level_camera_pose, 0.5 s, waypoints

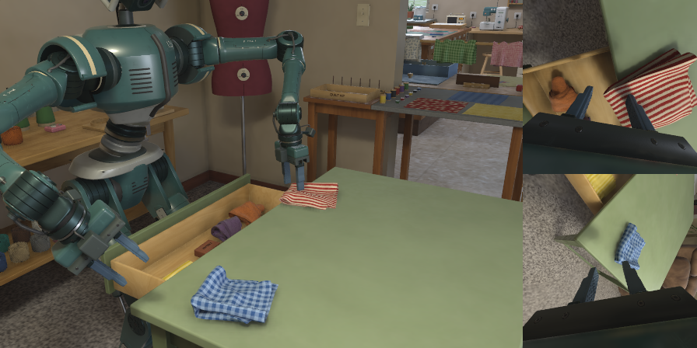R -232 451 751, 55 78 30, 68 -63 39, 43. L 86 544 1367, 8 100 0, 50 -3 -87, 59. Base. Camera 1362, -1 35 94, 100 2 0
R442613438555578530568437539043 L522636592508600500550497413059 B500500500

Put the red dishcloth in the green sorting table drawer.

L521634592519595476548470417059
